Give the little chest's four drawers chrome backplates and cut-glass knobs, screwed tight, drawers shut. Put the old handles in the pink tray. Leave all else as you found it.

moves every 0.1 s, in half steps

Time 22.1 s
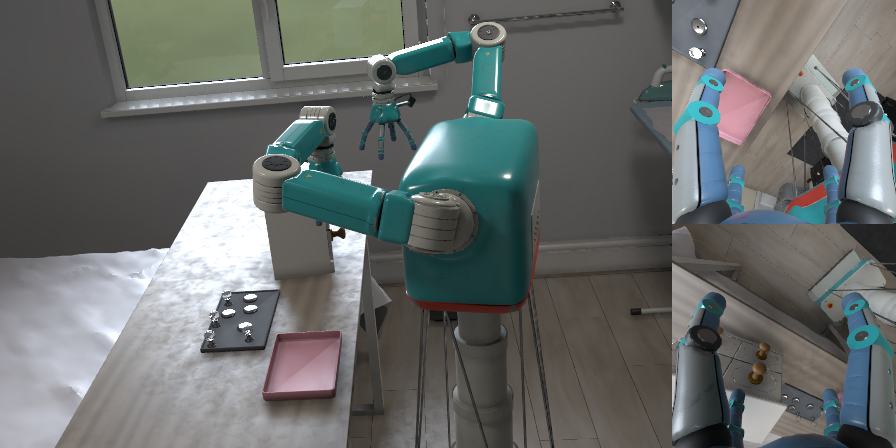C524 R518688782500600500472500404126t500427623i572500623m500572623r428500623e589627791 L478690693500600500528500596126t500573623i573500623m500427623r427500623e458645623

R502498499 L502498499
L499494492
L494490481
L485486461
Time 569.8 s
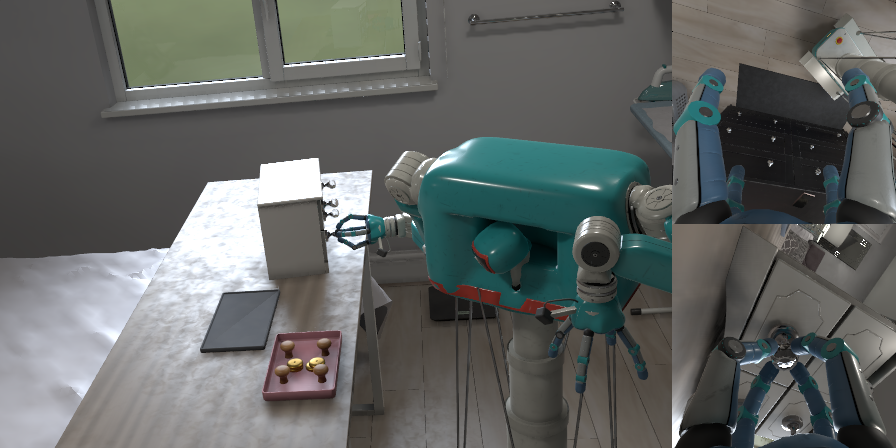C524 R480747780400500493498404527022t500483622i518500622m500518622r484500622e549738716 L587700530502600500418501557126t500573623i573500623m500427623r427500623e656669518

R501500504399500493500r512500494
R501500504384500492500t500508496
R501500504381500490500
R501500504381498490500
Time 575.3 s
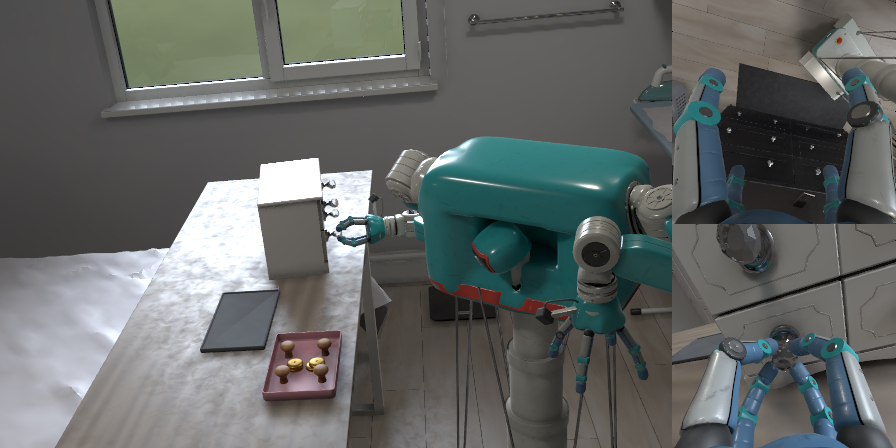C524 R480747780400500492497593538021t500483623i517500621m500517622r483500622e558731720 L587700530502600500418501557126t500573623i573500623m500427623r427500623e656668518

R500502506381502490500
R500502506381500490500
R500502506384500492500t500508496i491500496m500491496r511500495
R500502506422500494500t500503498i496500498m500496498r505500498
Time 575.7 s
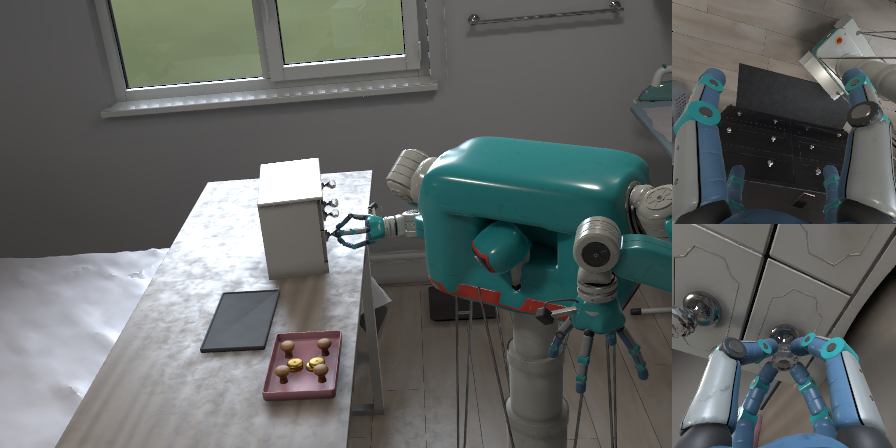C524 R480747780400500493503593463021t500483622i517500621m500517622r483500622e562728723 L587700530502600500418501557126t500573623i573500623m500427623r427500623e656668518

Rt500499500i501500500m500501500r499500500
R502502506534500502500t500498500i502500500m500502500r498500500
R504502507588500507500t500497500i503500500m500503500r497500500
R506502504614500509500t500496500i504500500m500503500r497500500
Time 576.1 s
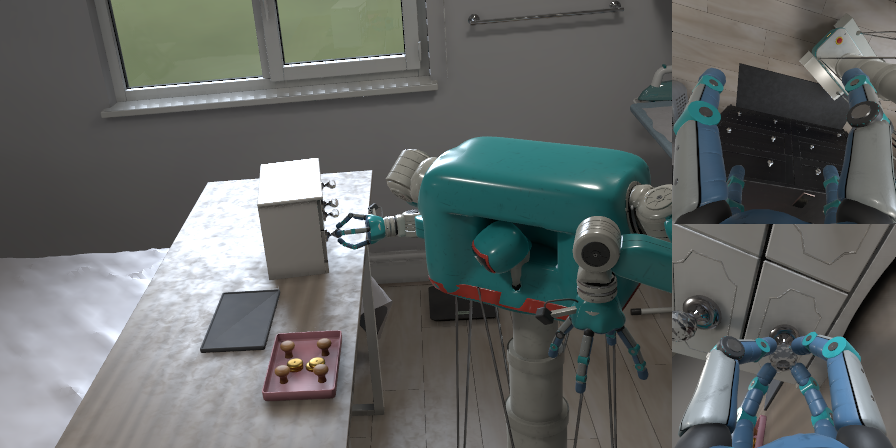C524 R480747781400500493502595469025t500481622i519500622m500520622r480500623e561729722 L587700530502600500418501557126t500573623i573500623m500427623r427500623e656668518

R503500503619500510500t500496500i503500500m500503500r497500500
R503500503619500510500
R501500502619500510500t500497500i502500501m500502500r498500500
R501500502619500510500i502500501m500502500r498500500
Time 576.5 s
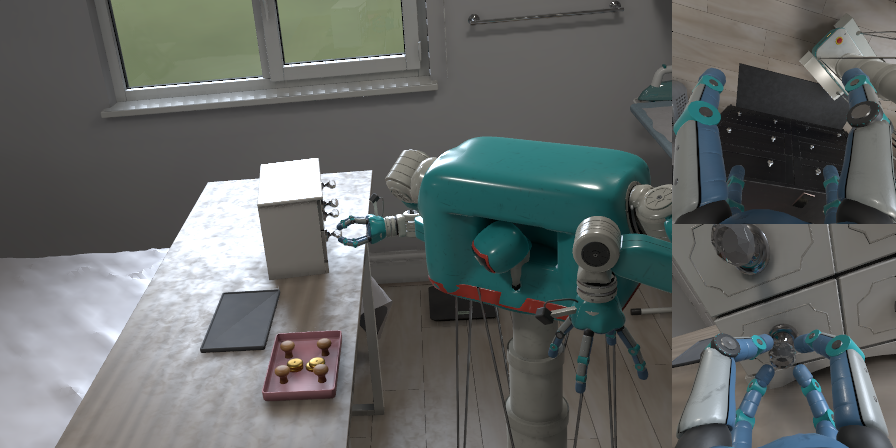C524 R480747781400500493497589545032t500477622i522500622m500522622r477500623e558732720 L587700530502600500418501557126t500573623i573500623m500427623r427500623e656668518

R501500504617500510500i503500501m500502500
R501500504617500510500t500499501m500502501
R501500504619500510500i502500501
R503500501619500510500
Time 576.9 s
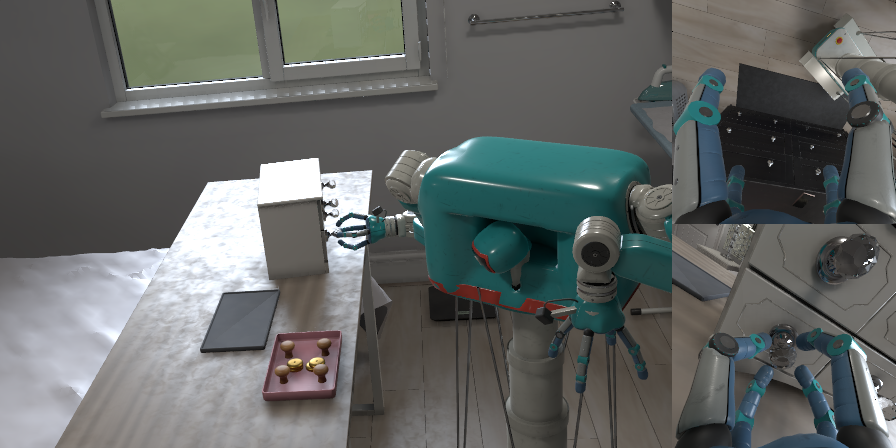C524 R480747781400500493493511599036t500475623i524500623m500525623r476500623e554735718 L587700530502600500418501557126t500573623i573500623m500427623r427500623e656668518

R503500501619500510500r499500500
R501500502617500510500
R501500504617500510500t500503500i497500500m500498500r502500500
R501500504619500510500t500504499i495500499m500496499r504500499
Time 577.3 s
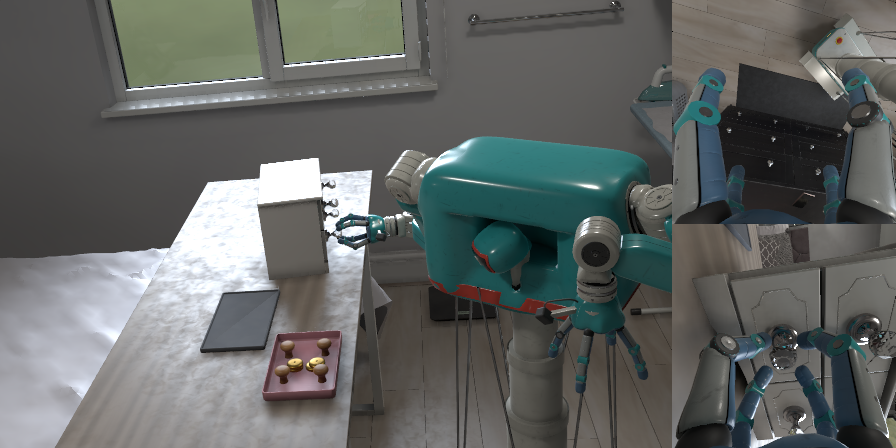C524 R480747780400500493495430571036t500475623i525500623m500525623r475500623e550737717 L587700530502600500418501557126t500573623i573500623m500427623r427500623e656668518

R501500504616502508500t500502500i498500500m500498500r501500500
R501500502578502506500t500505500i495500500m500495500r505500500
R501500502i496500500
Rt500505500i495500500m500495500
